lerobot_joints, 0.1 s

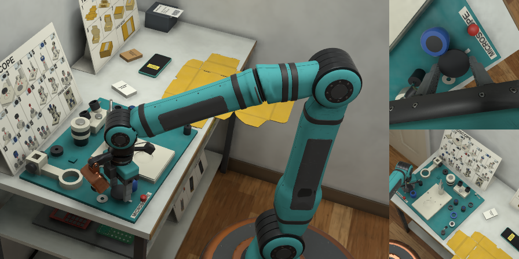R joints -14 -6 121 0 65 -37, 544 117 42, 0 0 -100, -77 64 0, 56. Camera 249 1182 1158, 8 -78 -62, -98 -18 10
{"j1.pos": -13.6, "j2.pos": -6.1, "j3.pos": 121.0, "j4.pos": 0.0, "j5.pos": 65.3, "j6.pos": -36.5, "grip.pos": 51}

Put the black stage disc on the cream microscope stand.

{"j1.pos": -13.5, "j2.pos": -6.6, "j3.pos": 119.9, "j4.pos": 0.2, "j5.pos": 66.8, "j6.pos": -36.8, "grip.pos": 26}
